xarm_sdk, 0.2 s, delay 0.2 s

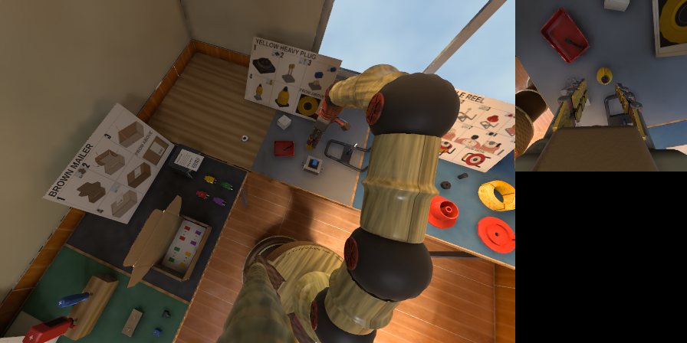R 559 352 890, -1 0 -100, 99 10 -1, 60. Base. Camera 20 233 1720, 27 24 -93, 66 -75 0
arm.set_servo_cartesian([559.2, 351.9, 889.9, -179.4, 0.1, 95.7])
arm.set_gripper_position(385)
base.move(0.0, 0.0, 0.0)

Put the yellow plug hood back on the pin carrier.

arm.set_servo_cartesian([568.5, 359.3, 876.4, -179.8, 0.0, 104.1])
